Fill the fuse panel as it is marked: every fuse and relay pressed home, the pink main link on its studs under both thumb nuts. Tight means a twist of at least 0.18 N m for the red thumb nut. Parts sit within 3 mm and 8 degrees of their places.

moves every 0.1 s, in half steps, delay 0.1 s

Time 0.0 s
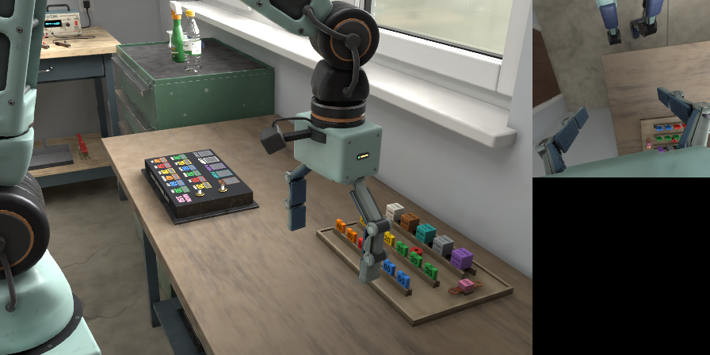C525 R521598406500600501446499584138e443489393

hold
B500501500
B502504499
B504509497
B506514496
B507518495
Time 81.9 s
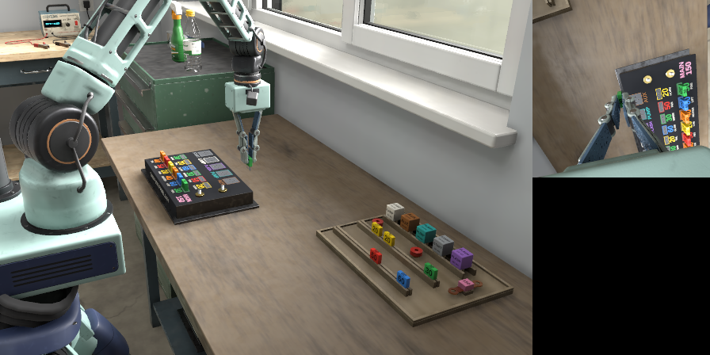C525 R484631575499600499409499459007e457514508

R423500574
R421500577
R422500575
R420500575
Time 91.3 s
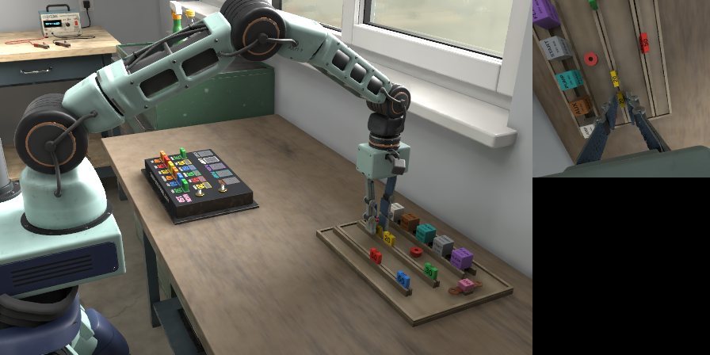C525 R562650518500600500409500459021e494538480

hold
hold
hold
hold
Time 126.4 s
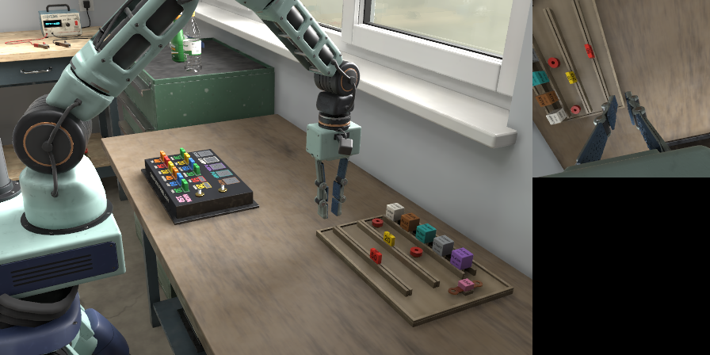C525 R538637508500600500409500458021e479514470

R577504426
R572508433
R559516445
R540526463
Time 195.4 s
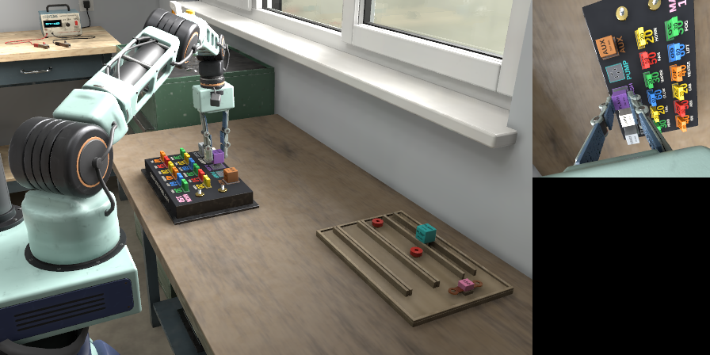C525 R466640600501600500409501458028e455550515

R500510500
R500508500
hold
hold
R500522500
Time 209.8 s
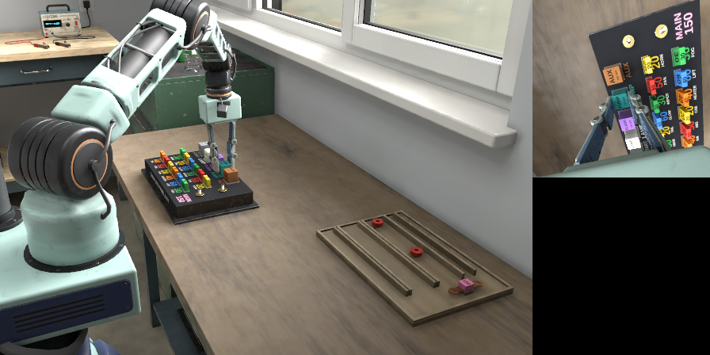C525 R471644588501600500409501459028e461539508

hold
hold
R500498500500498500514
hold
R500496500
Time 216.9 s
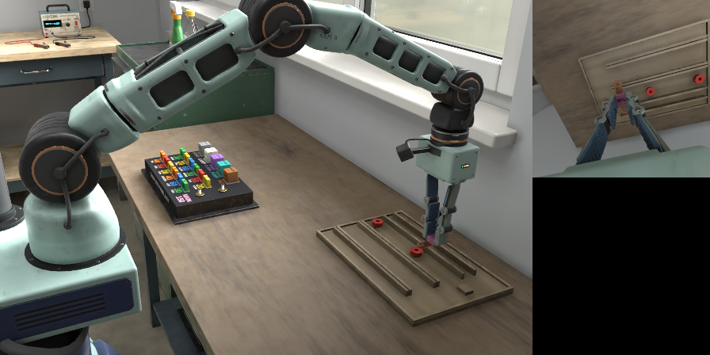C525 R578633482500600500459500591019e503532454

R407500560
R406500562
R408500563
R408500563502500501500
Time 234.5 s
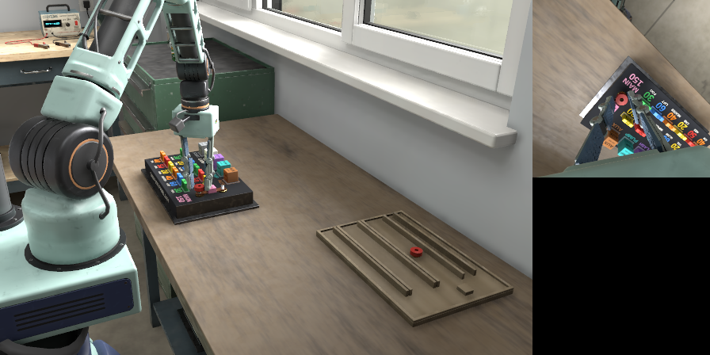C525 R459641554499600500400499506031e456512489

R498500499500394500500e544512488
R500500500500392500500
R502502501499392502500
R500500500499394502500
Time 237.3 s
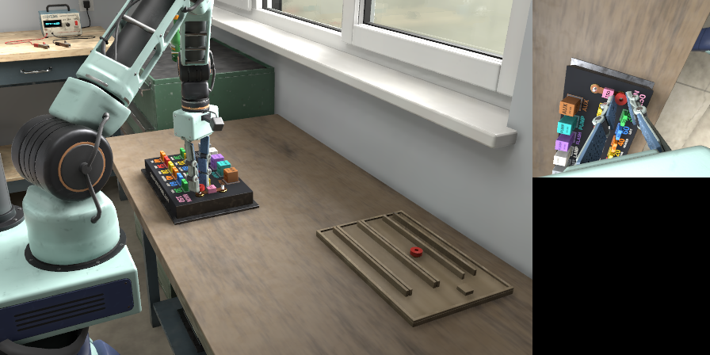C525 R458641554498600501430499429023e466515486

R501498498498604499500
R501498498498602499500
R501498498498604499500
R501498498498604499500
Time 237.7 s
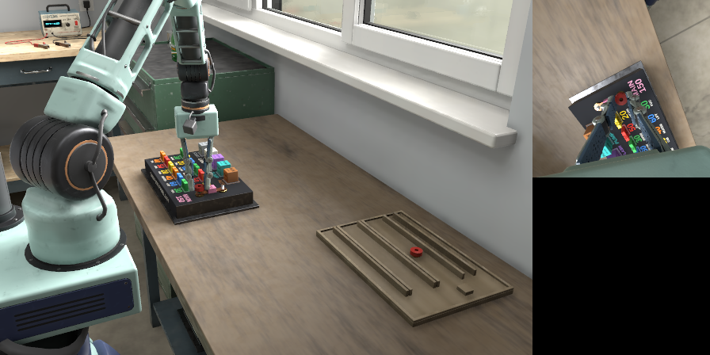C525 R458641554498600501400498498023e458512488

R501498498498604499500
R501498498498604499500
R501498498500604500500
R501496498498602499500
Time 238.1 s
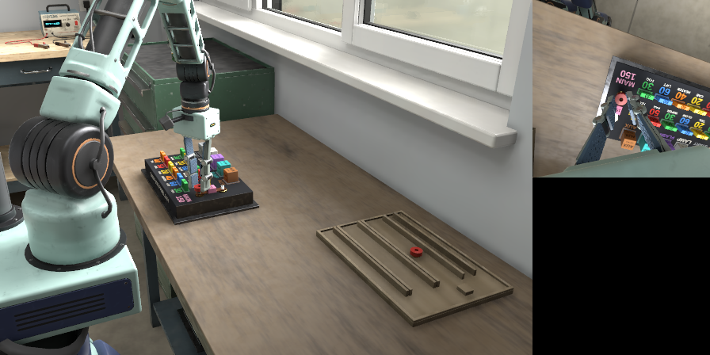C525 R458642554498600501422498562023e453511490

R501496498498602499500
R501496498498604499500
R501496498498604499500
R501496498498604499500
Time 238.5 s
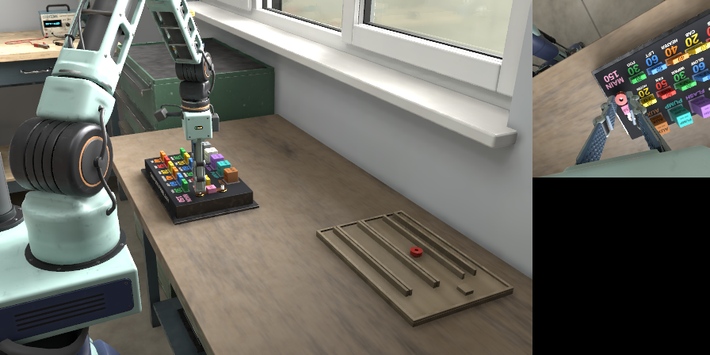C525 R459642554498600500496500600023e444511492

R501496498499604497500
R501496498499602497500
R501496498498604499500
R501496498500604500500
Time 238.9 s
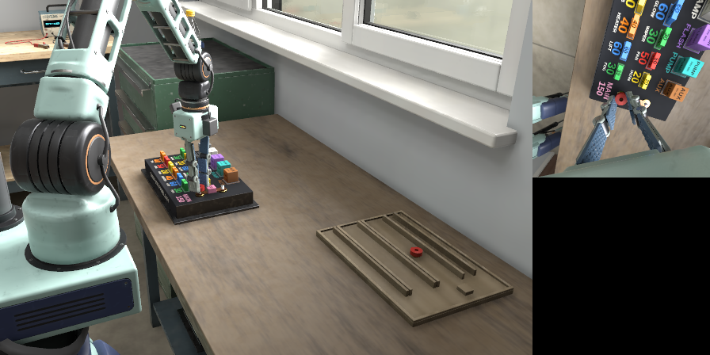C525 R458642554499600500560501580023e438511494

R501496498499604497500
R501496498498600499500
R501496498498582499500
R501496498500556500500
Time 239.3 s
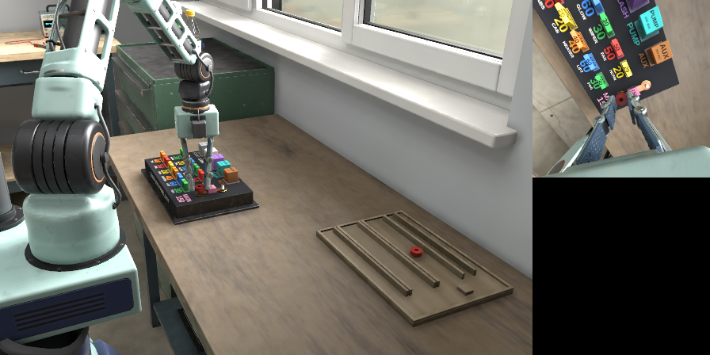C525 R458642554498600500599502511023e430512496

R501496498500530500500
R501496498499510497500
hold
hold
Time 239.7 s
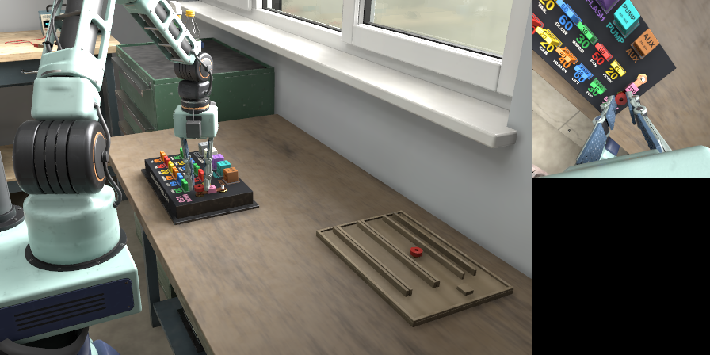C525 R458642554499600500600501497023e428513496

R501496498500496500510
R501496498500488500507
R501496498500466500500
R501496498500442500500
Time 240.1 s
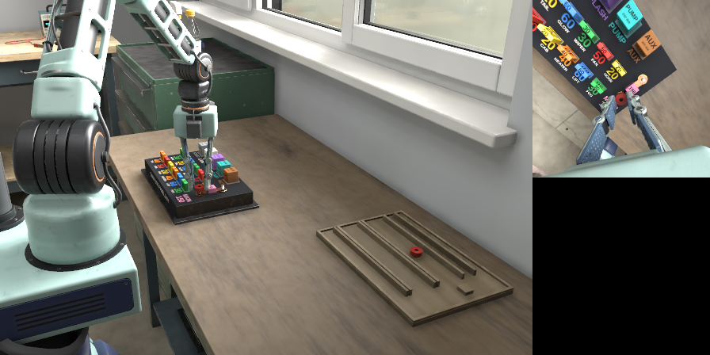C525 R458642554499600500600501508023e429512496

R501496498500418500500
R501496498500400500500
R500498500500394500500
R499502502500394500500
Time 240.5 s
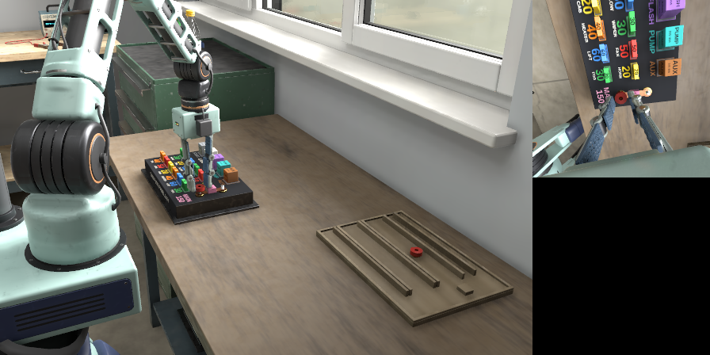C525 R459641554499600500572500569031e435511494

R500500500500392500500
R500498500499392502500
R500500500499392502500
R500502500500392500500
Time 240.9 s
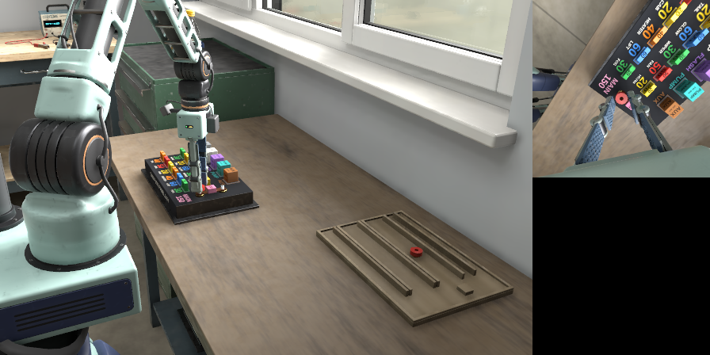C525 R459641554499600500510500599031e441510493

R500500500500394500500
R500500500500394500500
R500500500500394500500e544504488
R500500500499392502500
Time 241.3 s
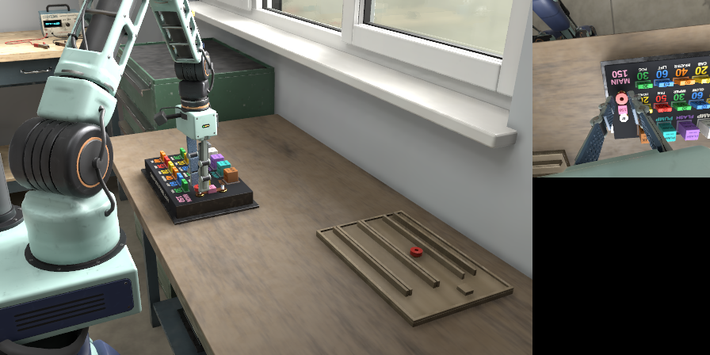C525 R459641554500600500428499570031e451511490

R500500500499392502500
R500502500502392501500
R498500499502394501500
R500500500500394500500
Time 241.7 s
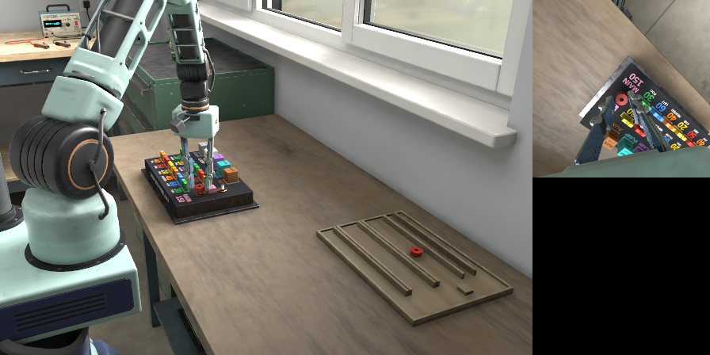C525 R459641554499600501400499496031e459512488

R500500500500394500500
R500500500500394500500
R500500500500394500500
R500500500500392500500
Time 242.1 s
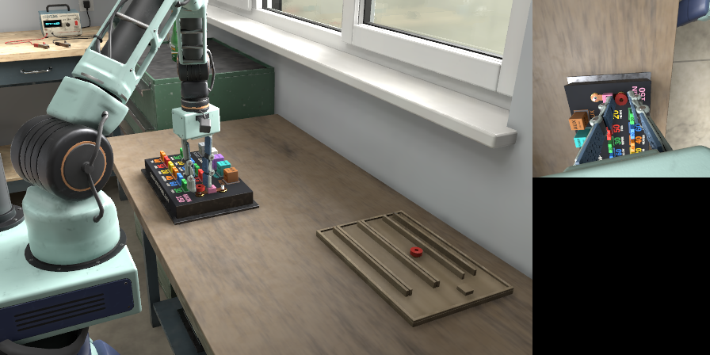C525 R459641554499600501426500433031e465514486

R500502500500392500500
R500502500500392500500
R500500500500394500500
R500500500500394500500
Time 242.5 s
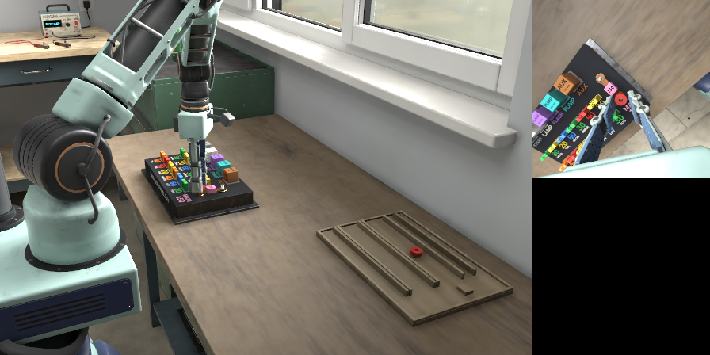C525 R459641554499600500497500400031e472518485

R500500500500392500500
R500500500500396500500
R499500502500406500500
R498502499500420500500
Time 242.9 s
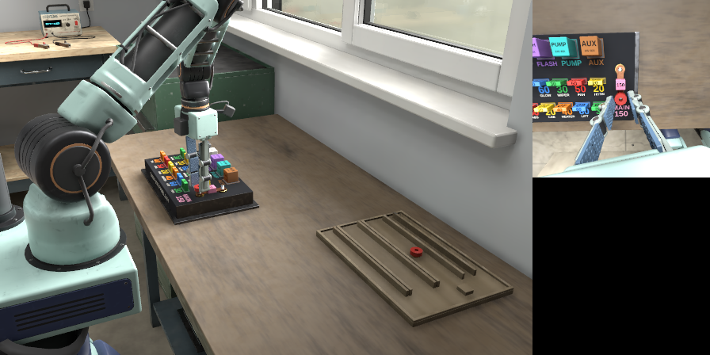C525 R459641554499600500569501427031e479523483

R500500500500442500500
R500500500499462502491
hold
R500500500500504500500
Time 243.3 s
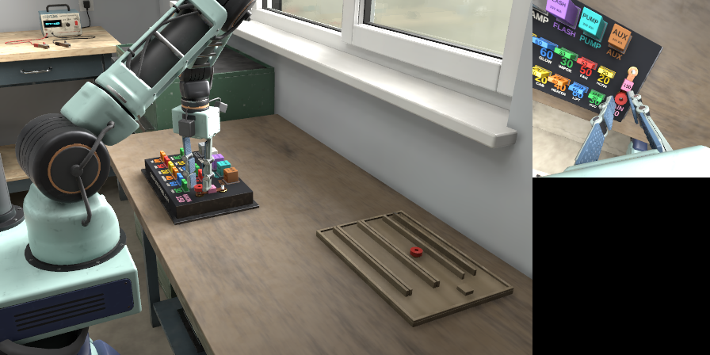C525 R459641554498600500591502459024e483526482

R501500498501530498500
R500500500500554500500e488490503
R500500500500578500497
R501500498500596500500
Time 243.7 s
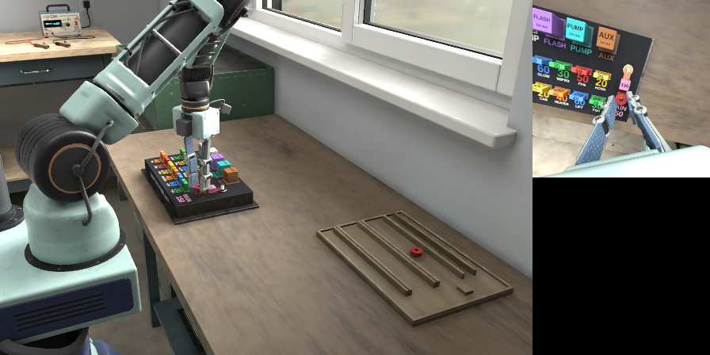C525 R459641554498600500570502428024e481524483

R501500498498602499500
R501500498498604499500
R501500498498604499500
R501500498498604499500
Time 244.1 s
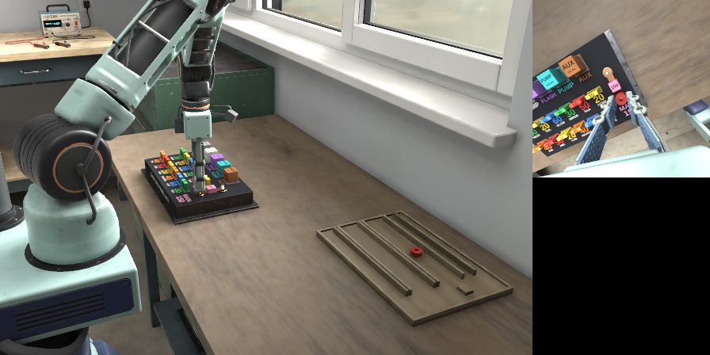C525 R458641554498600500510501400023e475520484

R501500498498604499500
R501500498498604499500
R501500498498604499500
R501500498498604499500
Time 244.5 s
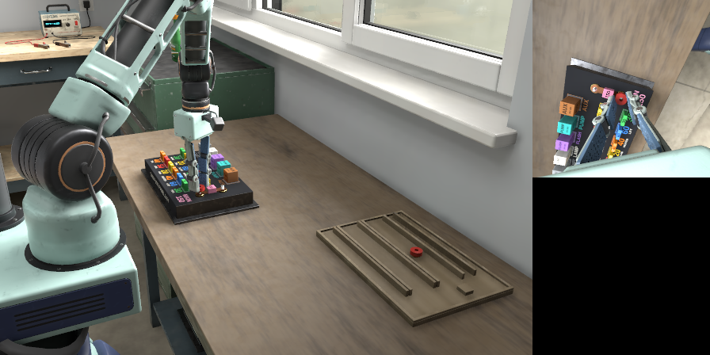C525 R458641554498600501437499423023e468516486

R501500498498602499500
R501500498498602499500
R501500498498604499500
R501500498498604499500
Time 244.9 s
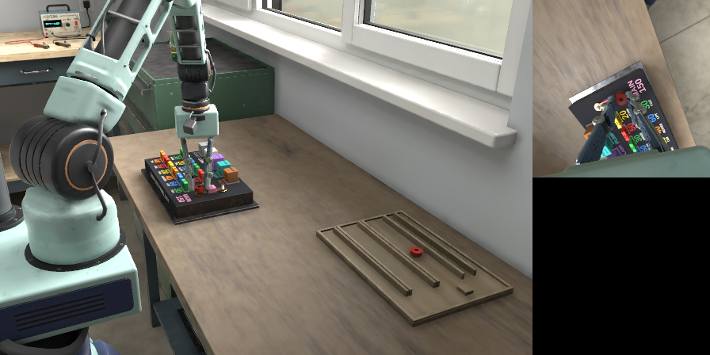C525 R458641554498600501400498499023e458512488

R501500498498604499500
R501500498498604499500
R501500498498604499500
R501500498498602499500
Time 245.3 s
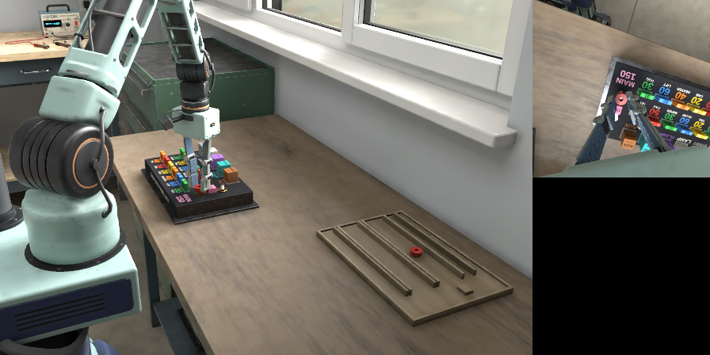C525 R458641554499600501428498569023e450511490

R501500498498604499500
R501500498498604499500
R501500498498604499500e473500508
R501500498498602499500
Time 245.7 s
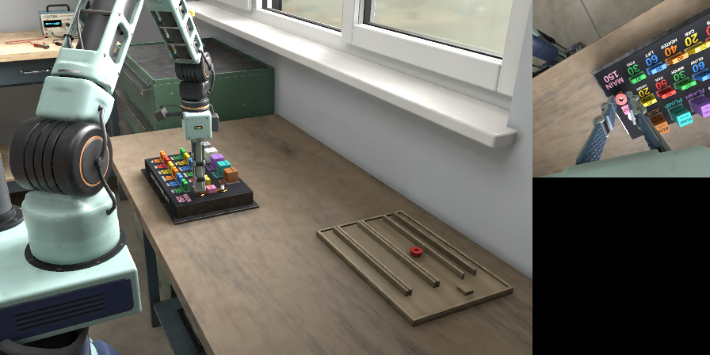C525 R458642554499600501497499600023e444511492

R501500498498604499500
R501500498498604499500
R501500498498604499500
R501500498498604499500
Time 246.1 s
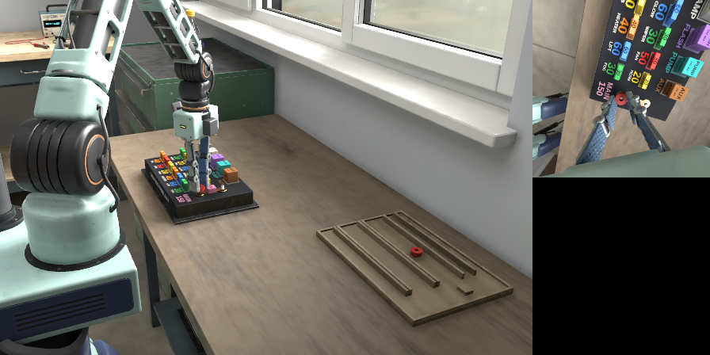C525 R458642554498600501560501580023e439511493

R501500498498604499500
R501500498498598499500
R501500498498582499500
R501500498498558499500
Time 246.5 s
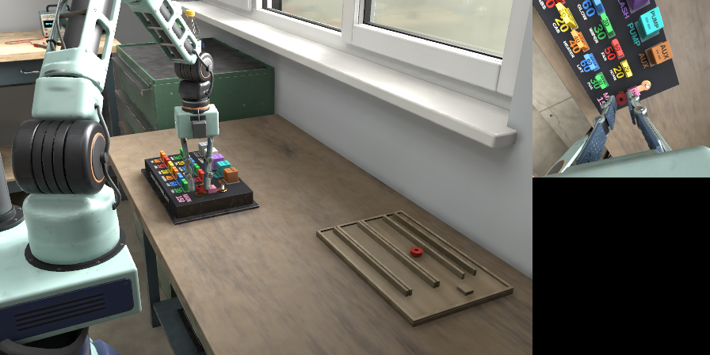C525 R458642554498600500599502511023e430512496

R501498498498530499500
R501498498498510499500
hold
hold
